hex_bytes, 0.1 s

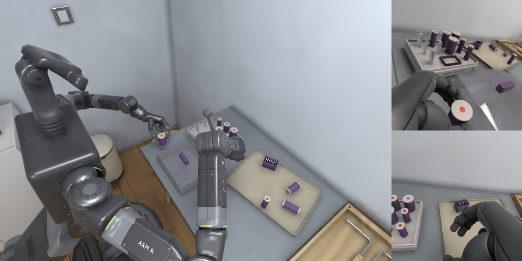R 111 602 491, -15 90 40, 96 4 27, 37, tips 15 21 124, 24 73 125, 6 74 125, -10 40 66, -21 39 60. L -161 738 685, 31 58 -76, -92 0 -38, 30, tips 15 -24 124, 24 -68 125, 6 -69 125, -10 -41 57, -21 -40 52. Base. Camera 823, 0 71 70, 100 0 0

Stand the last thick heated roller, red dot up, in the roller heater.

8008008008008008009D08008008008008008008008008008008008008008008008766EB7988D27F276DD6E800800800800800800800800800800800800800800800800800800
